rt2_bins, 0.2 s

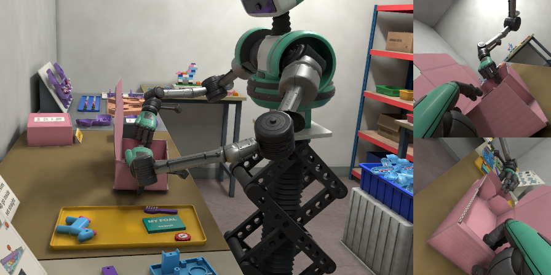R 472 -105 42, 24 12 -96, 7 99 14, 3, tips 14 31 123, 25 49 125, 7 49 126, -10 43 56, -22 42 51. L 493 186 54, 11 -65 -75, 5 76 -65, 96, tips 15 12 123, 24 -106 124, 7 -107 125, -10 -40 66, -21 -39 59. Base. Camera 546 1434 495, -18 -95 -25, -98 17 6

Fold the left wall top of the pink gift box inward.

0 128 128 128 128 128 128 255 128 128 128 128 128 128 128 128 128 128 128 128 128 128 128 127 114 138 128 128 128 0 128 128 128 128 128 128 128 128 128 128 128 128 128 128 128 128 128 128
